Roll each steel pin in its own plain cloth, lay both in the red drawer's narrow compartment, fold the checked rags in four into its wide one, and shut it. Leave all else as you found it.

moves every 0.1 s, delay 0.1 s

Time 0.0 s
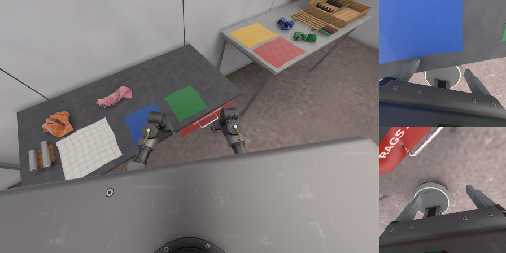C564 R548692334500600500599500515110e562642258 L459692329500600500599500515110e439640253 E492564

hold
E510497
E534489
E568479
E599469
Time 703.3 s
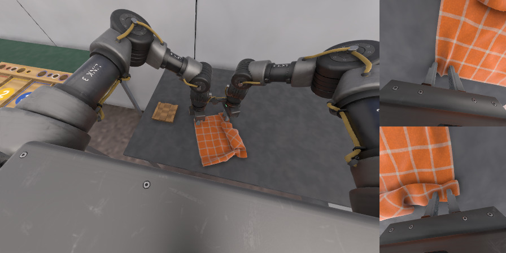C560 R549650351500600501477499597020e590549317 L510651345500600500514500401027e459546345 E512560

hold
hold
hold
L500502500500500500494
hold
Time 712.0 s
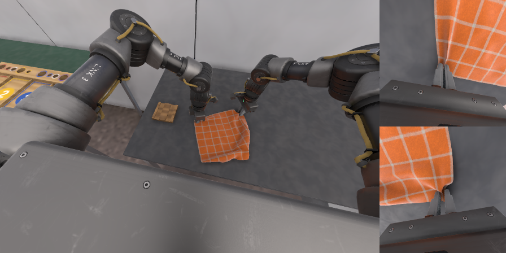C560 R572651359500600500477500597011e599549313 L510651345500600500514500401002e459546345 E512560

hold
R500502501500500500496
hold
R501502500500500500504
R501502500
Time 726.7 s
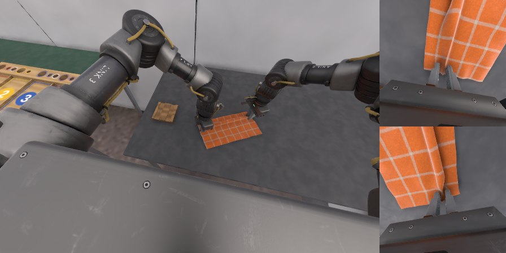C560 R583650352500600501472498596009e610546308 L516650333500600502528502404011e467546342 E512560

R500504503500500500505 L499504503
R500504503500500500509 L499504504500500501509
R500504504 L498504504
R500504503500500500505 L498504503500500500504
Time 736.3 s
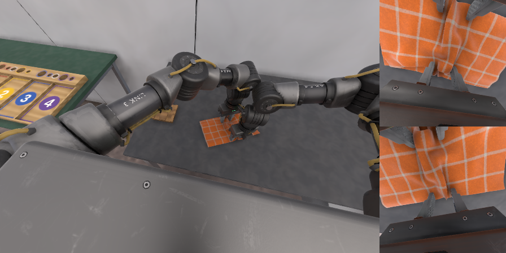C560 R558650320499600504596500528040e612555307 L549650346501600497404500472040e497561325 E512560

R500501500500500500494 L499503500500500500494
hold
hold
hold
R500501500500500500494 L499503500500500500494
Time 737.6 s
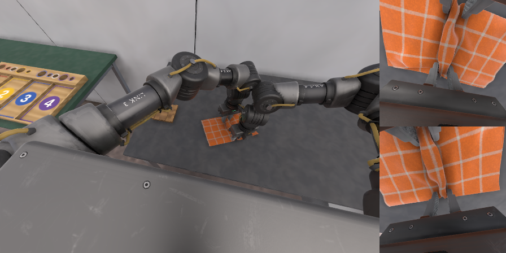C560 R558650319499600504596500528022e612555307 L549650346501600498404500472022e496561325 E512560

hold
hold
R500501500
R500501500500500500494 L499503500500500500494
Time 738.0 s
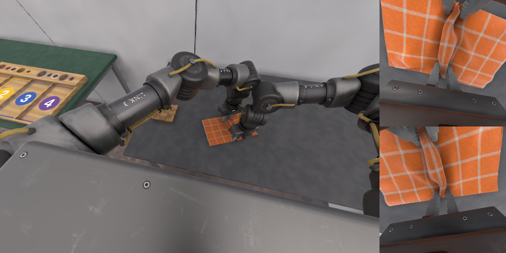C560 R558650319499600504596500528016e612555307 L549650346501600497404500472017e496561325 E512560

hold
hold
hold
R500501500500500500495 L500503500500500501496
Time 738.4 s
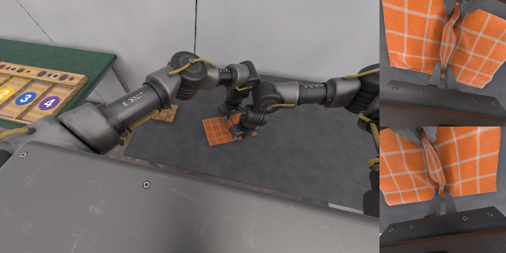C560 R558650319499600504596500528012e612555307 L549650346501600497404501472012e496561326 E512560

hold
hold
hold
hold
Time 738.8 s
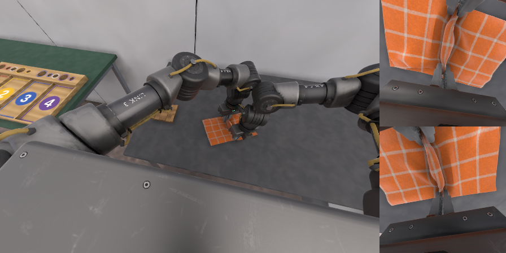C560 R558650319499600504596500528006e612555307 L549650346501600497404500472007e497561325 E512560

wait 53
R500497500 L500498500
R500492500 L500493500
R500488501 L500488501500500500495
R500487500500500500495 L500486500
R500487500e500486501 L500486500
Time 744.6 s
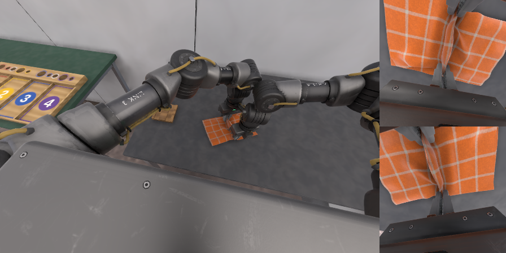C560 R558647319499600504596500528004e612552306 L549647346500600497404500472006e496558326 E512560

R500488499e500487501 L499487500
R500492500
L500497500
L500500500
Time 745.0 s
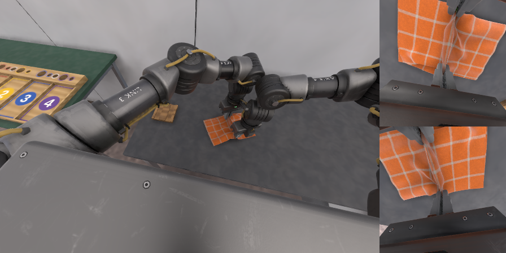C560 R558643319499600504596500528003e612549306 L549643346501600497404500472005e495556327 E512560

hold
hold
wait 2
R500483499 L500483500e497484503
R500466499500499500500 L500466500500499500500e495469505
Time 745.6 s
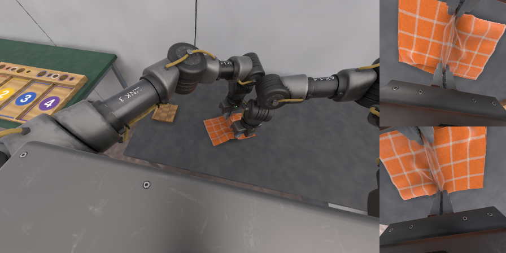C560 R558643319499600504596500528003e613548306 L549643346501600497404500472005e495555327 E512560

R500455499e502461496 L499455500e494460505
R499456499499498500500e498454495 L498455499500498500500e495461504
R499456503499493500500e497454494 L494455502500493500500e489462504
R498457507499488500500e497460493 L489456505500488500500e485463505
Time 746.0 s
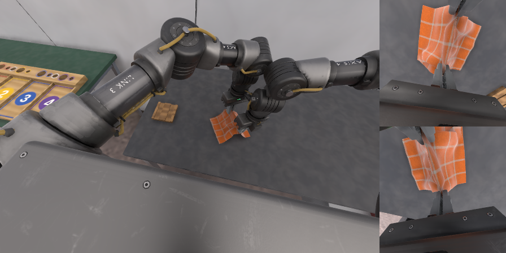C560 R558627319499600504595500530003e613531304 L549627346501600498405500470005e492540329 E512560

R497460513499484499500 L483459507500484500500e480467508
R496466515499483499500 L478465508500483501500e476472509
R494476515499482499500 L477476506500482501500e475478509
R493484515499482499500 L477484506500482501500e478481508
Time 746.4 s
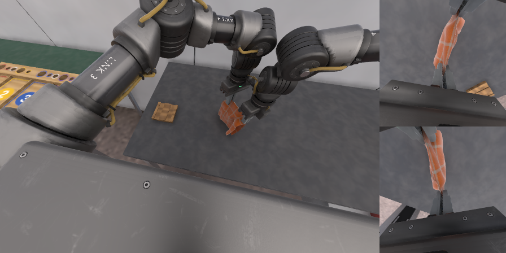C560 R557612324499600503587500549003e611520302 L542612349501600498413500451005e483528332 E512560

R493491515499482499500 L478490505500482501500e478483507
R492492516500482500500 L478491505500482501500e479484506
R490493516500482500500 L478493504500482500500e478485506
R489493516500482499500 L477493504500481500500e478487506
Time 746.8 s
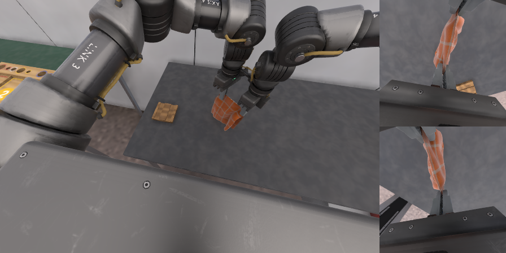C560 R554608330499600502572500569003e606518304 L534608350501600499427500432005e475522335 E512560

R488494516500482499500 L476494503500481500500e478487505
R486495516500482499500 L476495503500482501500e478491505
R485496517500482499500 L476496502500482501500e477496507
R485497517500482499500 L475497502500482501500e476499508
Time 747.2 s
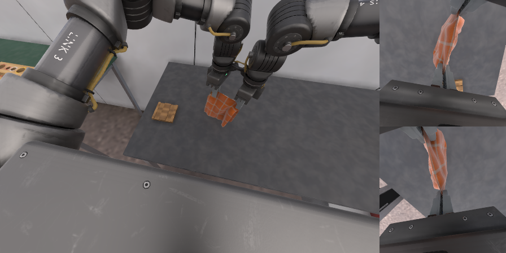C560 R549605336499600501554499584003e598516307 L525606352501600500446500416005e466518337 E512560

R484498518500482499500 L474498501500482500500e475494506
R484499517500483500500 L475499501500483500500e478491503
R488499511500489500500 L483499500500488501500e486493501
R495499504500495500500 Le495497500
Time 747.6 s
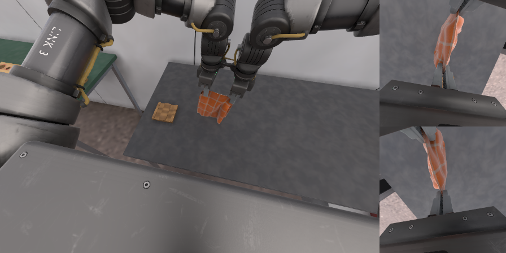C560 R543605343500600501533500594003e591515309 L516605352501600500467500406005e458516339 E512560

hold
hold
hold
hold
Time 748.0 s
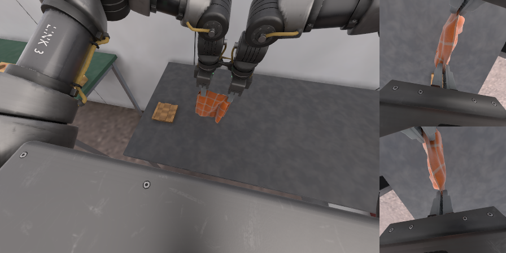C560 R542605344499600501531500595003e590515310 L515605352500600500469500405005e457516339 E512560

hold
L499500501
R500500499
L499500500
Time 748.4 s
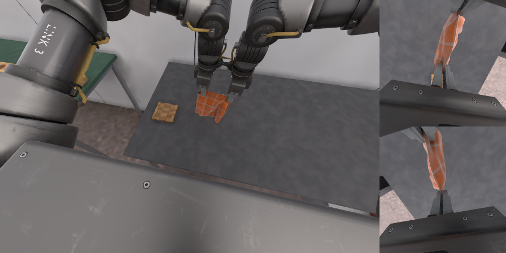C560 R542605343500600501531500595003e590515310 L515605352500600500469500405005e458516339 E512560

hold
hold
hold
hold
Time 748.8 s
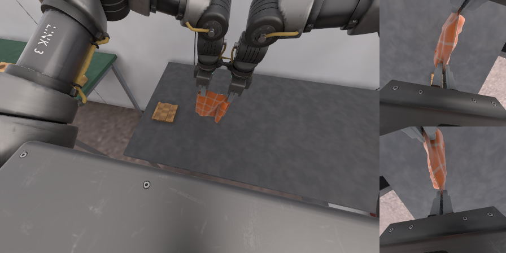C560 R542605343500600501531500595003e590515310 L514605352500600500469500405005e458516339 E512560

hold
hold
B500500498
B500500494
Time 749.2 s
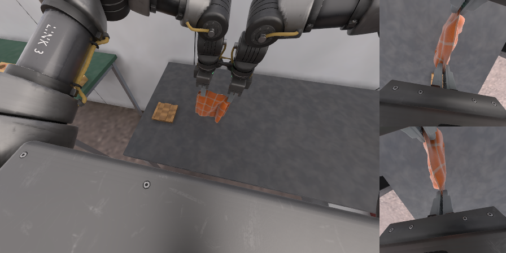C560 R542605343500600501531500595003e590515310 L514605352500600500469500405005e458516339 E512560

B500500487
B500500479
B500500471
R502500499 B500500464
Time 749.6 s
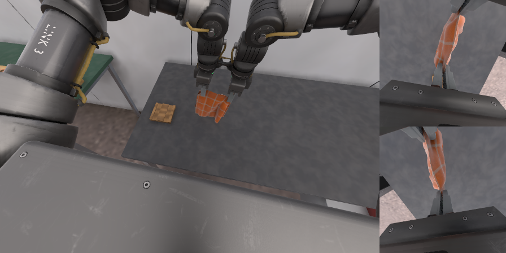C560 R542605343500600501531500595003e591515308 L514605352500600500469500405005e459516339 E512560

L501499500 B500500458
B500500452
L501500500 B500500446
B500500440
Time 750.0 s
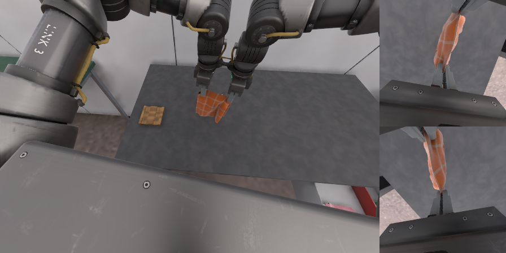C560 R542605343500600501531500595003e592515308 L515605352500600500469500405005e460516339 E512560

L501500499 B500500434
R502500499 B500500430
B500500426
B500500423
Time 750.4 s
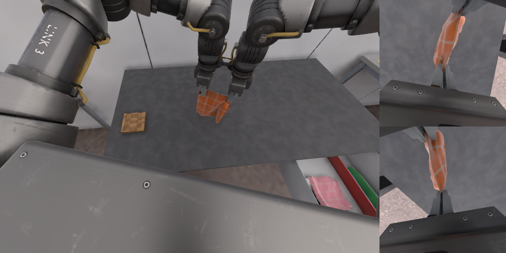C560 R542605343500600501531500595003e593515307 L515605352500600500469500405005e461516340 E512560

B500500420
B500500418
B500500415
B500500413
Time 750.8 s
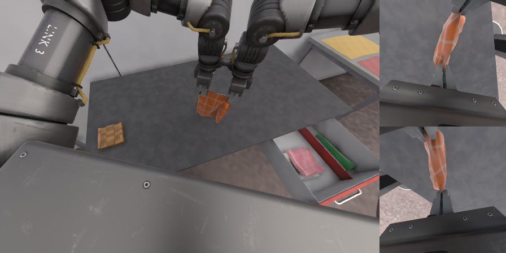C560 R542605343500600501531500595003e593515306 L515605352500600500469500405005e462516340 E512560

B500500413
B500500412
B500500413
B500500414
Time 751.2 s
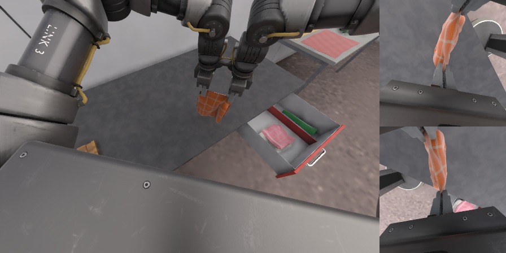C560 R542605343499600501531500595003e593515306 L515605352500600500469500405005e462516340 E512560

B500500416
B500500419
B500500423
B500500427
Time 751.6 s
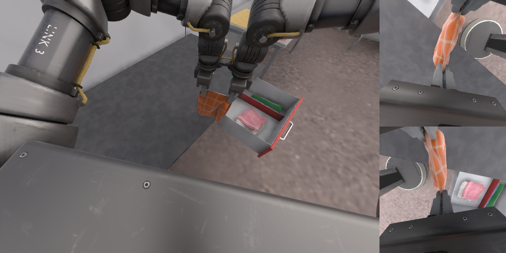C560 R542605343499600501531500595003e593515307 L515605352500600500469500405005e461516339 E512560

B500500430
B500500434
R500499500 B500500440
B500500445
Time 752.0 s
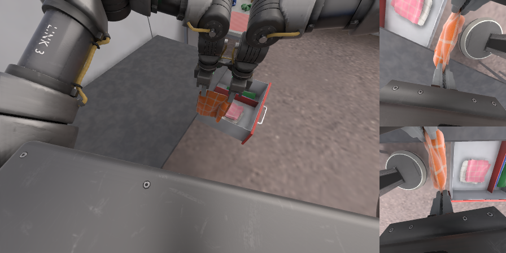C560 R542605343499600501531500595003e592515307 L515605352500600500469500405004e460516339 E512560

B500500452
R499500500 B500500459
B500500465
R499500500 L498500500 B500500472
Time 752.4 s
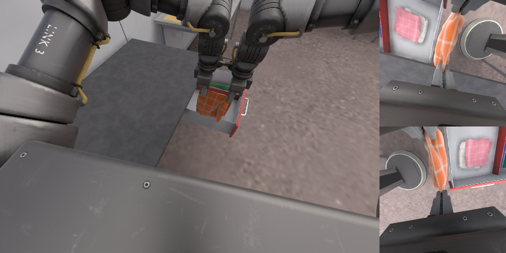C560 R542605343499600501531500595003e591515309 L515605352500600500469500405004e459516339 E512560

R499500500 B500500479
B500500486
R498500500 L498499500
B505500499
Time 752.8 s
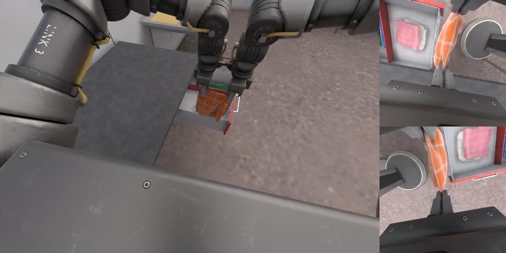C560 R542605343500600501531500595003e590515310 L514605352500600500469500405004e457516339 E512560

B514500501
L500501502 B526500500
B538500500
B548500500
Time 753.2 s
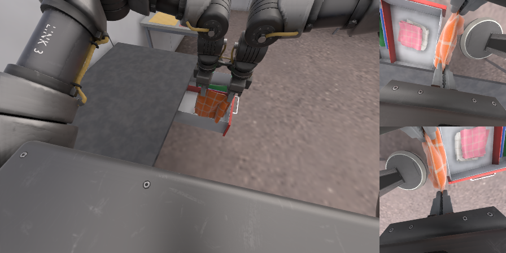C560 R542605344500600501531499595003e591515313 L514605353500600500469500405004e458516342 E512560

B556500501
B561500500
B565500500
B566500500
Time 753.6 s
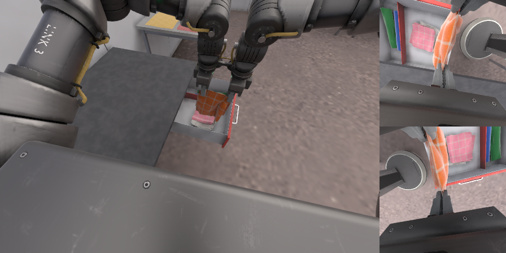C560 R542605343500600501531499595003e591515313 L514605352500600500469500405004e458516342 E512560

B564500500
B559500500
B553500500
B546500500
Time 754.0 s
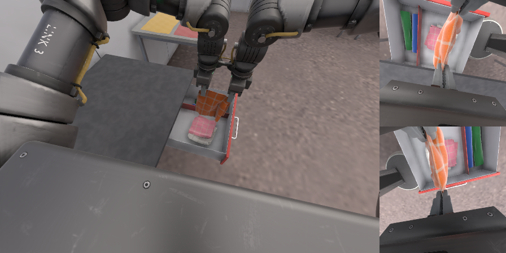C560 R542605343500600500531500595003e590515311 L514605352500600499469499405004e458516340 E512560

B535500500
B524500500
B511500500
hold
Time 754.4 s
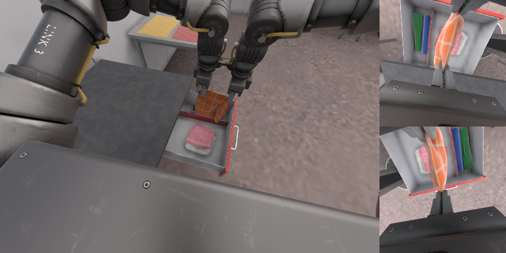C560 R542605343500600500531500595003e590515309 L514606352500600499469499405004e457516338 E512560

hold
hold
hold
hold
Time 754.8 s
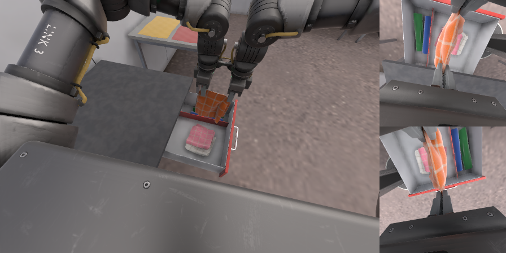C560 R542605344500600501531499595003e590515310 L514605353500600500469500405004e458516339 E512560

hold
hold
hold
hold
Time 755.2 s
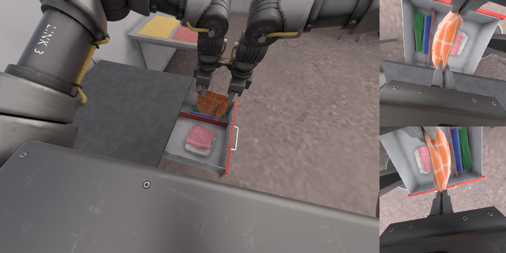C560 R542605343500600501531500595003e590515310 L514605352500600500469500405004e457516339 E512560

hold
hold
hold
hold
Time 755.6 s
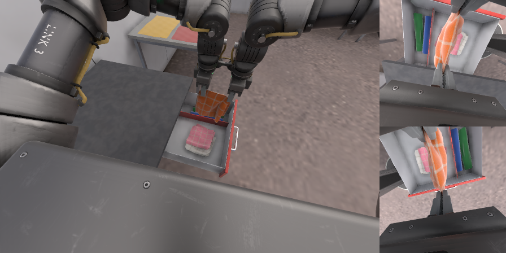C560 R542605343500600501531500595003e590515310 L514605352500600500469500405004e457516339 E512560

hold
hold
hold
hold
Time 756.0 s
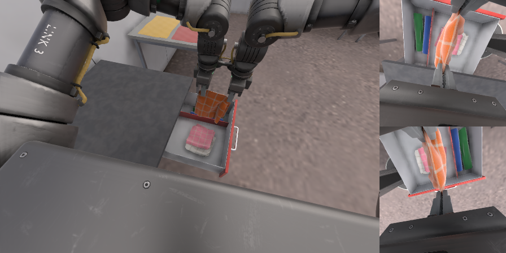C560 R542605343500600501531500595003e590515310 L514605352500600500469500405004e457516339 E512560

hold
hold
hold
hold
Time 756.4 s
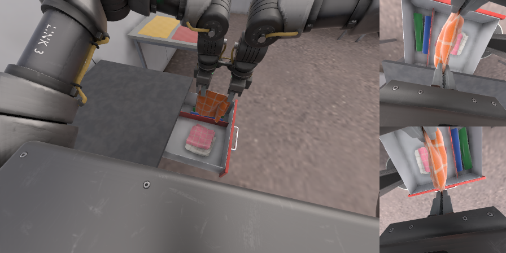C560 R542605343500600501531500595003e590515310 L514605352500600500469500405004e457516339 E512560

hold
hold
hold
hold
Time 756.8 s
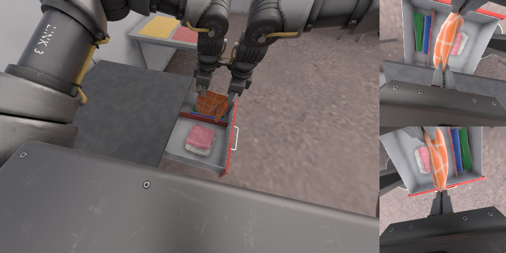C560 R542605343500600501531500595003e590515310 L514605352500600500469500405004e457516339 E512560

hold
hold
hold
hold
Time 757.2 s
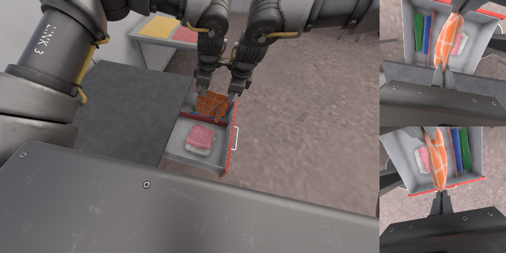C560 R542605343500600501531500595003e590515310 L514605352500600500469500405004e457516339 E512560

hold
hold
hold
hold
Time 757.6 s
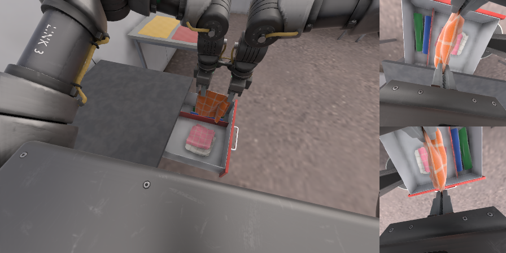C560 R542605343500600501531500595003e590515310 L514605352500600500469500405004e457516339 E512560

hold
hold
R503518509501499500500 L502518508501500500500
R506537518503499499500 L505537516503499499500
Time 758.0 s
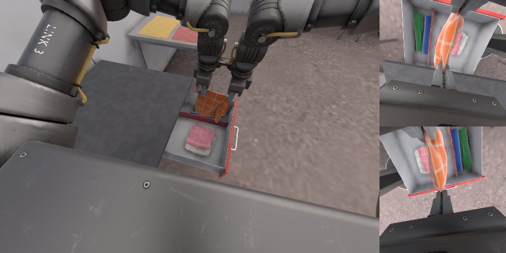C560 R542605344500600501531499595003e590516310 L514605353500600500469500405004e458517339 E512560

R507549523503498499500 L507549521503498499500
R507548524504498499500 L507548521504498499500
R506544520504498499500 L506544518504498499500
R505541516504499499500e492527508 L505541514504499499500
